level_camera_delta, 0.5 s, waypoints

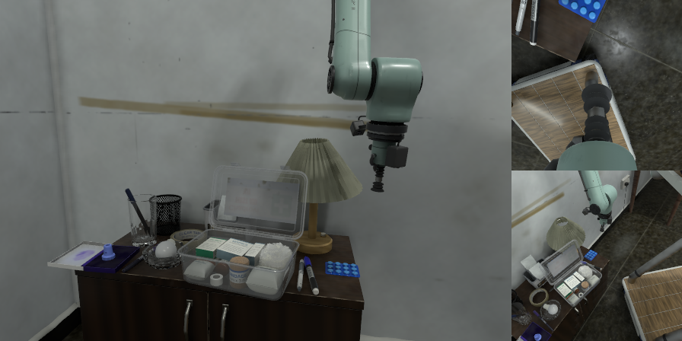R 233 148 598, -3 100 8, 87 -1 49, 40. Camera 341, 0 19 98, 100 -1 0

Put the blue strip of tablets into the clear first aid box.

R468628533504505502500
